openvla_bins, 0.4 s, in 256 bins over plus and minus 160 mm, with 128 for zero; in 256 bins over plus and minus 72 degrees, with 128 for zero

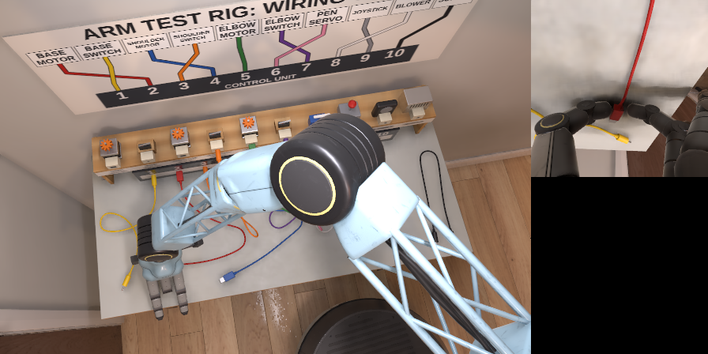R -270 231 1132, -19 39 90, 29 90 -33, 23, tips 0 -24 158, 30 124 157, 0 22 160, -30 119 162. Base. Camera 1157, 0 -30 -96

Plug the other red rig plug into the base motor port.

128 128 128 128 128 128 18 128 134 128 128 128 128 128 122 128 128 130 127 128 128 128
